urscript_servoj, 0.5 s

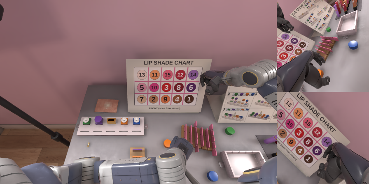R joints 79 75 -85 107 67 -63 16, 482 -311 192, 0 1 -100, 98 20 0, 9, tips 17 30 106, 18 64 108, 7 43 74, -10 40 66, -21 39 60. L joints -33 17 -52 106 -11 -89 41, 219 -171 78, 1 1 -100, -72 69 0, 46, tips 15 -16 124, 24 -78 125, 6 -78 125, -10 -40 66, -21 -39 59. Torso joints 609. Base. Head 0 53. Camera 107 -2 662, 60 0 -80, 0 -100 0
servoj([1.3776, 1.3004, -1.4832, 1.8666, 1.1696, -1.1042, 0.2827]) # right
rq_move(232) # right
set_thumb([0.017, 0.030, 0.106]) # right
set_index([0.018, 0.064, 0.108]) # right
set_middle([0.007, 0.043, 0.074]) # right
set_ring([-0.010, 0.040, 0.066]) # right
set_little([-0.021, 0.039, 0.060]) # right
servoj([-0.5807, 0.2984, -0.9104, 1.8415, -0.2005, -1.5458, 0.7124]) # left
rq_move(132) # left
set_thumb([0.015, -0.016, 0.124]) # left
set_index([0.024, -0.078, 0.125]) # left
set_middle([0.006, -0.078, 0.125]) # left
set_ring([-0.010, -0.040, 0.066]) # left
set_little([-0.021, -0.039, 0.059]) # left
set_torso([0.609])
set_base([0.000, 0.000, 0.0000])
set_head([0.0016, 0.9195])

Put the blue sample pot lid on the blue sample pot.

servoj([1.3763, 1.3010, -1.4827, 1.8678, 1.1688, -1.1050, 0.2852]) # right
servoj([-1.0427, 0.6692, -0.8297, 1.3858, -0.1184, -1.6045, 1.1641]) # left
set_thumb([0.015, -0.017, 0.124]) # left
set_middle([0.007, -0.078, 0.125]) # left
set_base([0.000, 0.000, -0.0004])
